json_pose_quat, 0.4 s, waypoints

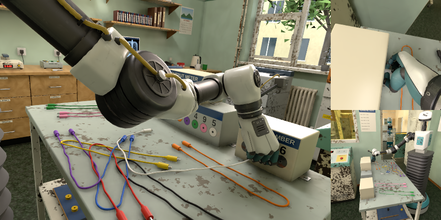R 456 -631 835, 52 -2 -85, -70 -58 -42, 0, tips 12 36 105, 19 57 108, 6 46 62, -10 43 56, -22 42 51. Base. Camera -163 -525 1109, 93 25 -27, 28 -96 8
{"arm": {"position": [0.456, -0.631, 0.835], "rotation": [0.116, -0.855, 0.441, -0.246], "gripper": 0.000, "thumb": [0.012, 0.036, 0.105], "index": [0.019, 0.057, 0.108], "middle": [0.006, 0.046, 0.062], "ring": [-0.010, 0.043, 0.056], "little": [-0.022, 0.042, 0.051]}, "base": [0.000, 0.000, 0.000]}

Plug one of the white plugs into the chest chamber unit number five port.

{"arm": {"rotation": [0.119, -0.857, 0.435, -0.248], "gripper": 0.005, "thumb": [0.012, 0.032, 0.105], "index": [0.019, 0.061, 0.108], "middle": [0.006, 0.046, 0.061]}}
